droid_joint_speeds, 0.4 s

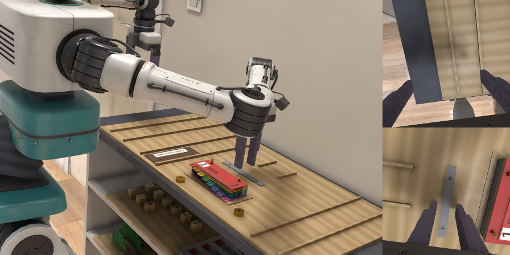R joints 75 45 -75 92 80 -94 -45, 501 -245 845, 0 1 -100, -100 -1 0, 35. L joints 101 45 -90 113 -80 94 -112, 410 179 953, 0 0 -100, 0 -100 0, 128. Torso joints 316. Base. Camera -401 -1131 1399, 58 73 -35, 80 -58 11

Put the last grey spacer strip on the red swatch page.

[-0.01, 0.00, 0.00, 0.00, -0.01, 0.01, 0.00, 0.72, 0.00, 0.00, 0.00, 0.00, 0.00, 0.00, 0.00, 0.00, 0.000, 0.000, 0.000, 0.000]
